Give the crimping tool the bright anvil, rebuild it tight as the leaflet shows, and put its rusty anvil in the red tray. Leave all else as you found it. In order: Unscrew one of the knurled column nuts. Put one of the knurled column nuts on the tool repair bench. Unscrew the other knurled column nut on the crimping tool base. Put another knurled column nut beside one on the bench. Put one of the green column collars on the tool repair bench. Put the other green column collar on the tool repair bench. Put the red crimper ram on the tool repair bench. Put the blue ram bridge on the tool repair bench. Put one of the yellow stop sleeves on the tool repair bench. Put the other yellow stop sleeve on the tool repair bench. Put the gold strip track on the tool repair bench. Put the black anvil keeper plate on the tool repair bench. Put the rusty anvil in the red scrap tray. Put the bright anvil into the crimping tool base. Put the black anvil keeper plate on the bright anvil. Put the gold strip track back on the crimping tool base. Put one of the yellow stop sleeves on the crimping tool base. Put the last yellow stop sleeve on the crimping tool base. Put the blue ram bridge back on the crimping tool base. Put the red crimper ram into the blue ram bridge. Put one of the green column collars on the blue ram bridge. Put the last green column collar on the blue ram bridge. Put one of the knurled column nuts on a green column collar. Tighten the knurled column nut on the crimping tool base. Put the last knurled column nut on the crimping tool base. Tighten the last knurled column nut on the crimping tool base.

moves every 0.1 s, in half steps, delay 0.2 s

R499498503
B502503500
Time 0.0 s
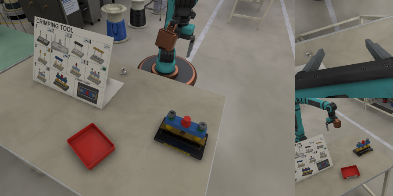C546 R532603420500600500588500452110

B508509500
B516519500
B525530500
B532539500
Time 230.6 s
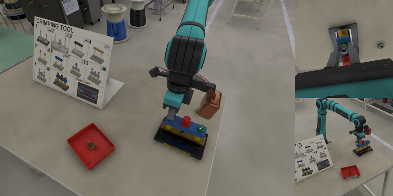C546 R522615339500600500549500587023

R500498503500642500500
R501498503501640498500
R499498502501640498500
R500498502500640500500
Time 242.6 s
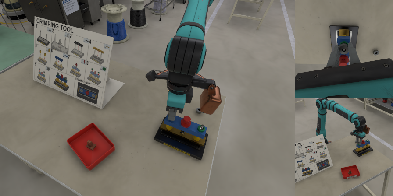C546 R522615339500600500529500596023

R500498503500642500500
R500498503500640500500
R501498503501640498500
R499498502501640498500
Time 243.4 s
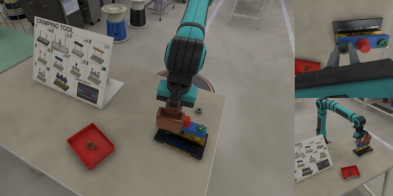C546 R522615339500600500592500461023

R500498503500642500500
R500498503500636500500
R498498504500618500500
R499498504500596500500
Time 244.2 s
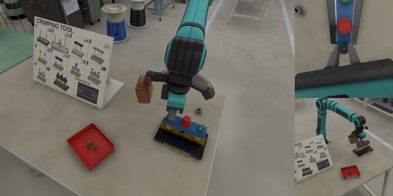C546 R522615339500600500476500403023

R499498503500570500500
R499498503500570500500
R499498503500570500500
R500498503500570500500
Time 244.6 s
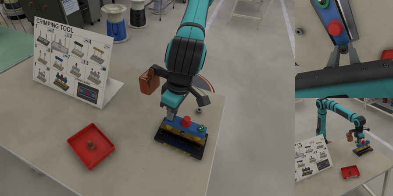C546 R522615339500600500439500421023

R499498504500570500500
R499498504500570500500
R500498504500572500500
R498498504500570500500
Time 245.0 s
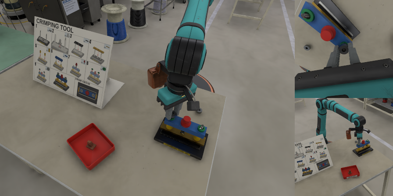C546 R522615339500600500412500452023

R499498504501556498500
R500498502500498500500
hold
hold
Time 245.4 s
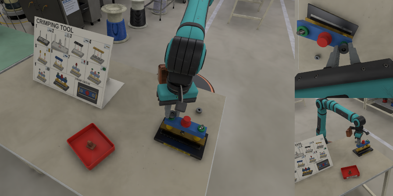C546 R522615339500600500401500486024

hold
hold
R499498502500500500513
hold
hold
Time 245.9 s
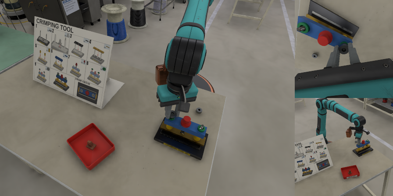C546 R522615339500600500403500475023

hold
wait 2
R503472505498490499500
R508448508498480499500
R525426521498468499500
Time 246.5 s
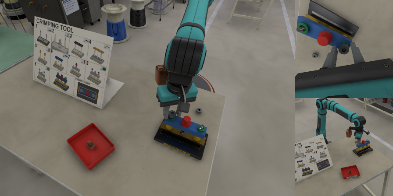C546 R522615339500600500403500475036

R545426537500462500500
R570460555500456500500
R585500565500452500500
R593540569500450500500
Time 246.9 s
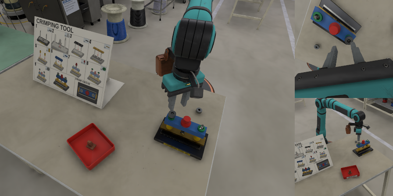C546 R527604342500600499409500458036

R590562568500450500500
R582576564500450500500
R578584560500450500500
R572588555500452500500
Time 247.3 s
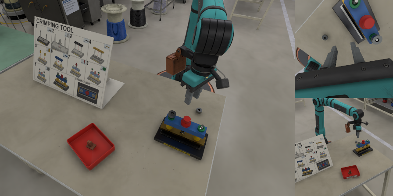C546 R542611353500600499425500433036

R567588551500454500500
R552578541500462500500
R536564529500470500500
R519538517500482500500
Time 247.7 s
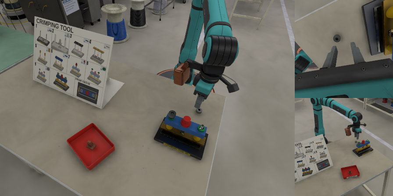C546 R554626362500600500447499415036

hold
hold
R499498503
hold
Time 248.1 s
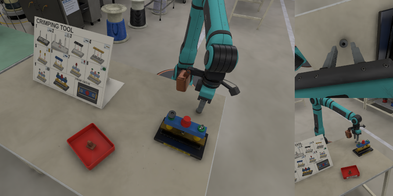C546 R558633365500600500457499410036

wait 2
R499520503
R500540504499500498500
R500550504
R502542504
R501524502500500500500
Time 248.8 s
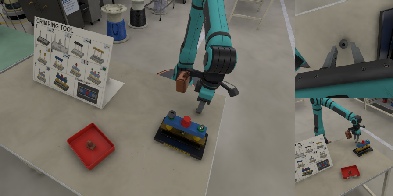C546 R557636365500600500457499410036

hold
hold
hold
R499496503500500500464
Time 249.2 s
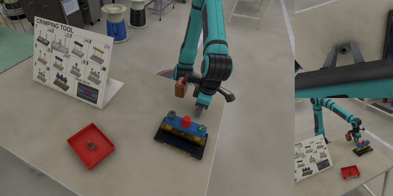C546 R558642365500600500457500410036

hold
hold
hold
R501496502500496500500
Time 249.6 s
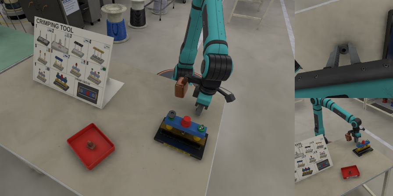C546 R558642365500600500457500410025

R500484500500478500500
R500470500500456500500
R497450499500428500500
R497438497500410500500
R495430489498396500500
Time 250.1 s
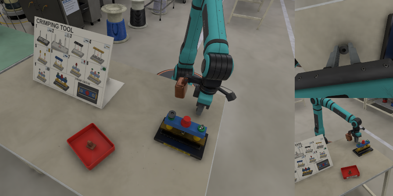C546 R558640365500600500466500406025

R494430482498392500500
R491432477498390500500
R490434473500390500500
R488436467500390500500
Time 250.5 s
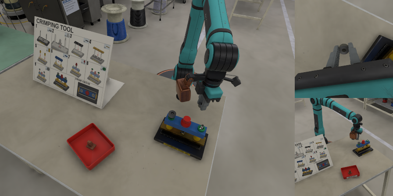C546 R557629363500600500523500403025

R486440461500390500500
R486446456500390500500
R485450453500390500500
R481454448497390499500
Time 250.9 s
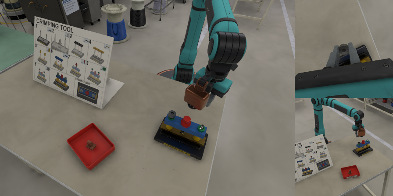C546 R555619358500600500577500436025

R481458445497390499500
R480464443498390500500
R480470441500390500500
R478476439500390500500
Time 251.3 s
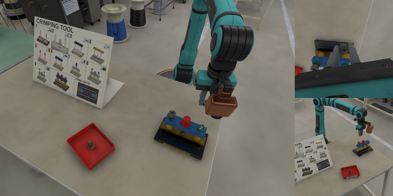C546 R552611349500600500600500496025

R477482437500390500500
R478488436500392500500
R480496439500396500500
R483506452500412500500
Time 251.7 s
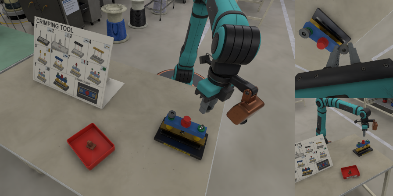C546 R549607338500600500582500558025

R488512467500432500500
R494510485498460501500
hold
hold
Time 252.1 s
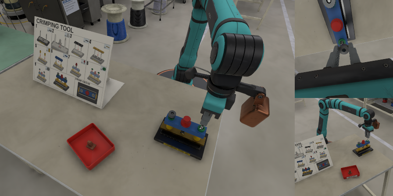C546 R546608329500600500539500592025

hold
hold
R499510503
R499520503
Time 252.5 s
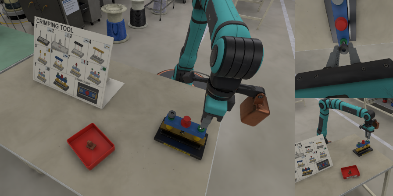C546 R546609328500600500532500595025

R499530503
R499528503500498500500
R499518503
hold
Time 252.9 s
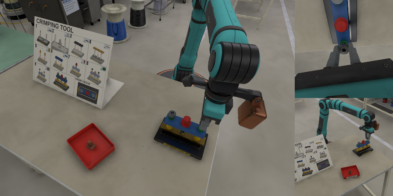C546 R545612328500600500532500595025

hold
R501500502502544499500
R501500502501588497500
R501500502500624500500
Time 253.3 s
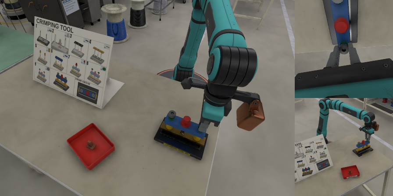C546 R545614328500600500532500595024

R499500503500632500500
R500500503500634500500
R500500503500634500500
R501500503500634500500
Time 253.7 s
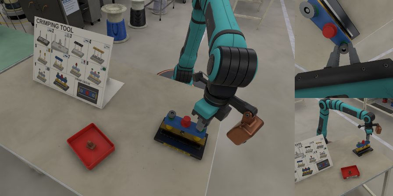C546 R545614327500600500584500554023

R499500502500634500500
R500500504500636500500
R500500502500636500500
R499500503500636500500
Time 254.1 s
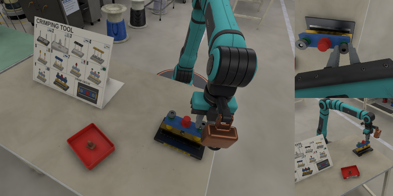C546 R545614327501600500598499478023

R499500503500634500500
R500500503500634500500
R500500503501634498500
R501500503501634498500
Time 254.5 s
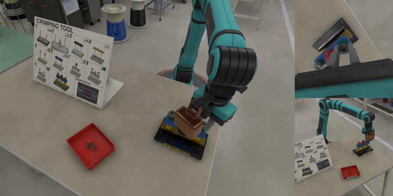C546 R545614327500600499553499415023

R499498502501634498500
R500498502502634500500
R500498502502634500500
R499498503502634499500
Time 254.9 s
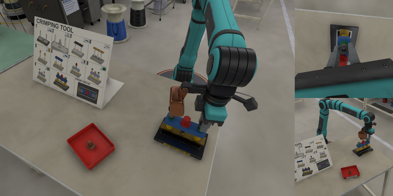C546 R545614327500600499477500403023

R499498503500634500500
R500498503501634499500
R500498503501626498500
R501498503501590498500
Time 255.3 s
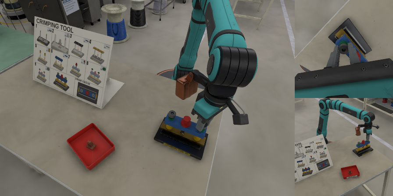C546 R545614327500600500414500448023

R500498502500540498513
R500498502500468498500
R500498504500410500500
R500498504500372500500
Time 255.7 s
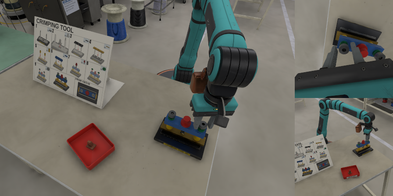C546 R546614327500600500400500493036

R499498504500360500500
R499496502500358500500
R499496502498358499500
R500496503497358500500
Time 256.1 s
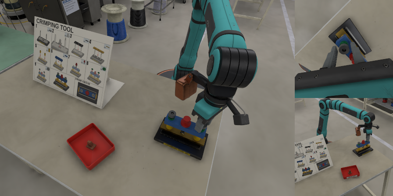C546 R546614328500600500429501430036

R499498503498358501500
R499498504498358501500
R500498502498358500500
R499496504498360500500
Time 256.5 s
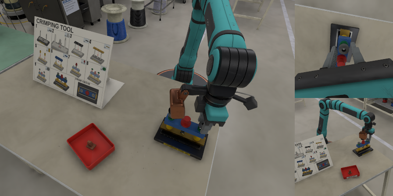C546 R545614327500600500505500400036

R499496504498360499500
R500496504500360500500
R499498501500358500500
R498498501500358500500
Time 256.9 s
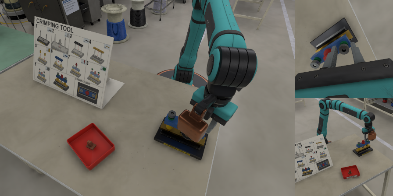C546 R546614328500600500577500436036

R499498503497358499500
R499496504498358498500
R500496504498360500500
R499496502500360500500
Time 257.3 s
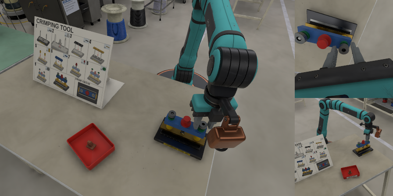C546 R546614327500600500599500515036

R499498502500360500500
R499498502500358500500
R500498503500358500500
R499496503500358500500
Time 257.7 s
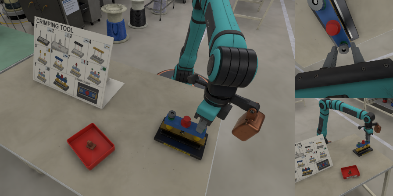C546 R546614327500600500555500583036

R499496502500358500500
R498496502500358500500
R500498502500366500500
R501498503500406500500
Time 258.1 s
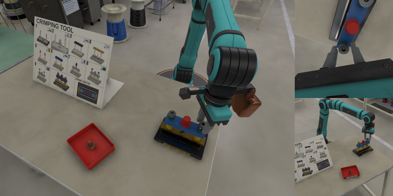C546 R545614328500600500475500597036

R501498503500458500464
R500498503500532500500
R499496504500590500500
R499496502500628500500
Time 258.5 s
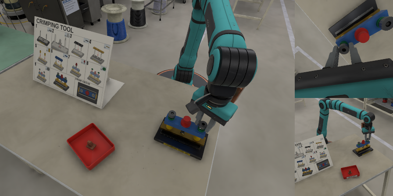C546 R546614328500600500431500572024

R499496502500640500500
R499496502501642498500
R500496502500642498500
R498496502500642500500
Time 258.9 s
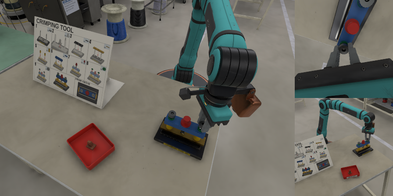C546 R546614327500600500495500600023

R499496502500642500500
R499496503500642500500
R500496503500642500500
R499496504500640500500
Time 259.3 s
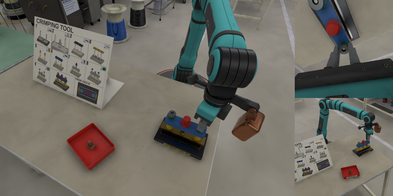C546 R546614327500600500571500570023

R500496504500640500500
R499496504500642500500
R500496504500642500500
R501496504500642500500
